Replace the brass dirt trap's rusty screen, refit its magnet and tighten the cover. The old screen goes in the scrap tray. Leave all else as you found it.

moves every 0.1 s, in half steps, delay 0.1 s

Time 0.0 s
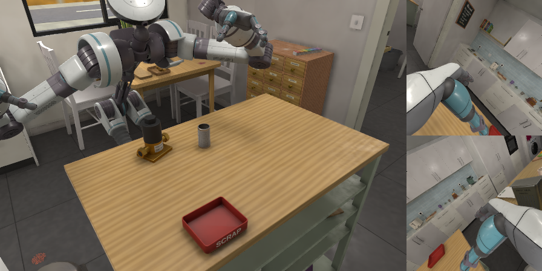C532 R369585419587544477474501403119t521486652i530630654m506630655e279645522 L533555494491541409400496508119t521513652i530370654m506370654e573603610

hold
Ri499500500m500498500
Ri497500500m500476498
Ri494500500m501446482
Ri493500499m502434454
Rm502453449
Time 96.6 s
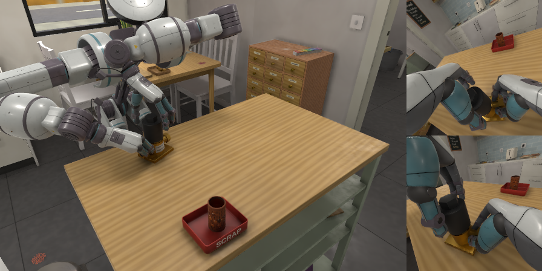C532 R447640458530576557588500453006t523540651i523579654m509555579e298593470 L454619468498600499402498521098t521502653i530383655m505384655e520548540

L500500500504416497500e443494470
L500500500504440497500e457484483
L500498500501468498500
L500498500501490498500
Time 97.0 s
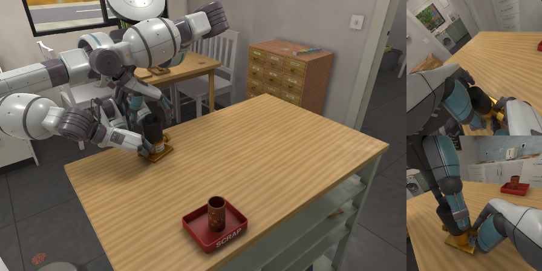C532 R447640458530576557588500453006t523540651i523579654m509555579e297594470 L454618468499600500408499460098t521501653i530383655m505384655e508546533

hold
hold
Rt504529488m500501500 L499500502500502500500t500498500i500501500m501502500
L498500504500504500500t500495500i500505500m501505500
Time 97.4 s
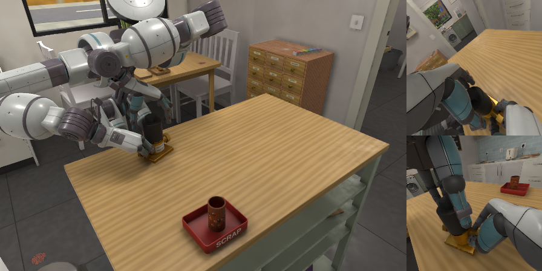C532 R447640458530576557588500453006t523540651i523579654m509555579e297594470 L454618468500600500410500456098t521501653i530383655m505384655e507546533

L499500502500504500500t500492500i500508500m500508500
L499500502500506500500t500490500i500510500m500510500
L500500500500522500500t500489500i500510500m500511500
L500500500500544500500t500490500i500510500m500511500
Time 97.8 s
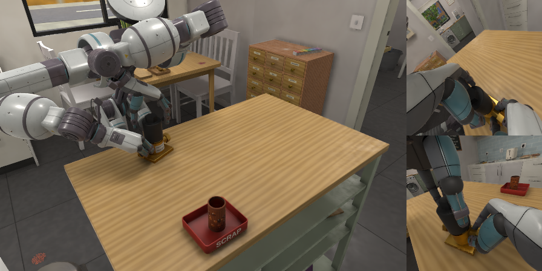C532 R447640458530576557588500453007t524540651i523578654m509556579e297594470 L453618468500600500409500459082t521493653i530391655m506392655e507545533

L500500500500570500500t500490500i500511500m500511500e532482527
L501500503498594499500t500491500i500511500m500511500
L499500502497604501500t500502500i500500499m500501499e567484550
L497500501499606502500t501487499i499508499m500505498
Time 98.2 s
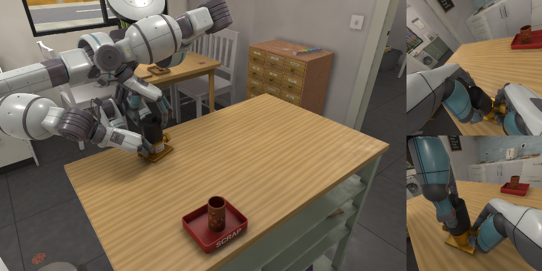C532 R447640458530576557588500453007t524540651i523578654m509556579e297594470 L454618468501600500400501508062t521484654i530401655m506403656e514542539

L497500501499606502500t502472495i499517497m500509497e587508563
L500498500497606501500t503461491i500526495m501515496
L500498500496604503500e594534571
L500498500498602504500t503461490i500529494m501518495
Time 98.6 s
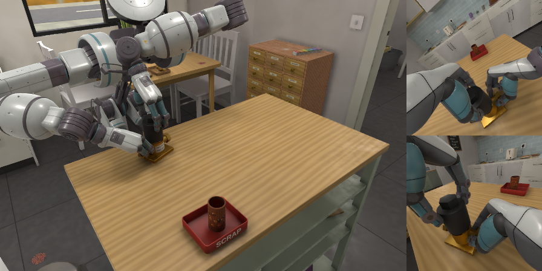C532 R447640458530576557588500453007t524540651i523578654m509556579e297594470 L454619468501600501437500577060t521482653i530401654m505402655e531544551

L500498500498594504500m501518496e577552560
L501498498498586504500e557534552
L498496499499580502500
L498496499499574502500e538546527
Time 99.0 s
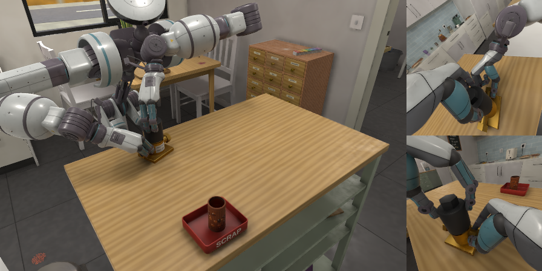C532 R447640458530576557588500453007t524540651i523578654m509556579e297594471 L454619468501600500503499600059t521482653i530402654m506403655e547552564

L501496498498572504500
L501498498499570502500t504459490i499526495m500516496
L500498500501570503500e512564490
L500498500501570503500
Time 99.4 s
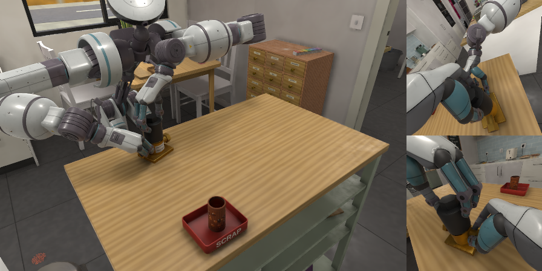C532 R447640458530576557588500453007t524540651i523578654m509556579e297594471 L453619468501600500556500583059t522483653i531403655m506404655e553563567

L500498500499574502500
L500498500500580500500e479568456
L503498499502582501500
L500498500502578501500e461530448
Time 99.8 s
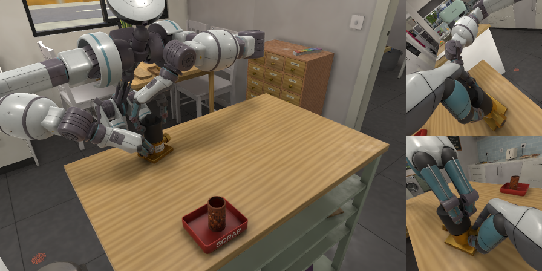C532 R447640458530576557588500453007t524540651i523578654m509556579e297594470 L453619468501600499591500541059t522482653i530402655m505404655e551578561

L500498500502568501500
L500498500500544500500
hold
Lt500460490i499527494
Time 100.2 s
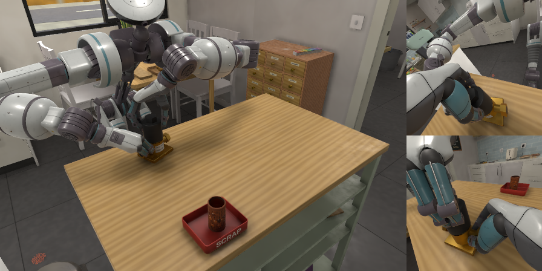C532 R447640458530576557588500453007t524540651i523578654m509556579e297594470 L453619468500600499600500494059t523482653i530402655m505404655e544584551

L502498501503500499500
hold
Lt500465493i500524496m501514497
Lt500485498i500510499m501506499
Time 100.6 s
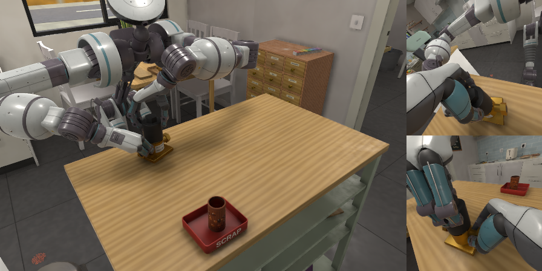C532 R447640458530576557588500453007t524540651i523578654m509556579e297594470 L453619468500600500600500492059t523482653i530402655m505404655e544584551

L503498499500502500500t500501500i500499500m500499500
hold
hold
Rt505530488 Lt499500500i499500500m500500499
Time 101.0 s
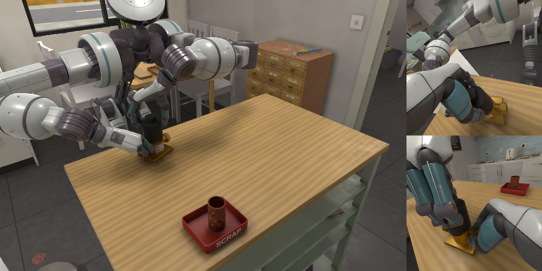C532 R447640458530576557588500453007t524540651i523578654m509556579e297594470 L453619468500600499600500491063t524484653i530399655m505402656e544585551

L500500500503496499500t499502500i499499500m500498500e501488503
L500500500503476499500t499507500i500495500m500494500
L501500503500450500500t499508500i500491500m500492500
L503500504500432500500t499508500i500490500m500491500e542468554
